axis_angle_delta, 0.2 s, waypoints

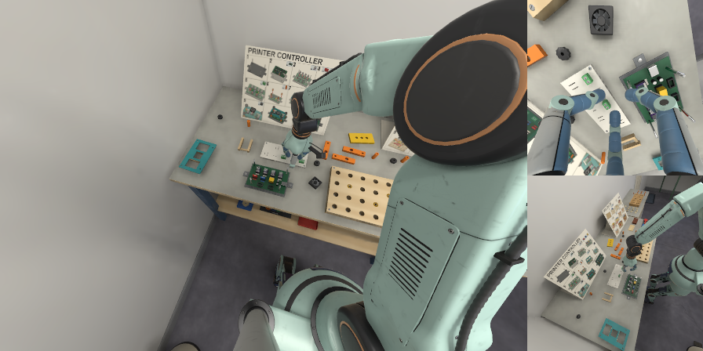R 415 218 98, 0 0 -100, -51 86 0, 34, tips 0 -25 146, 22 13 147, -22 12 147. Base. Camera 33 227 669, 44 13 -89, 28 -96 0

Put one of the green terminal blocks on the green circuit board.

position: 3.6 -3.1 -0.9; rotation: -0.70 -0.71 -0.01 0.4; gripper: 3.4; index: 0.0 0.0 0.0; middle: -0.1 0.0 0.0
base: 0.0 0.0 0.0
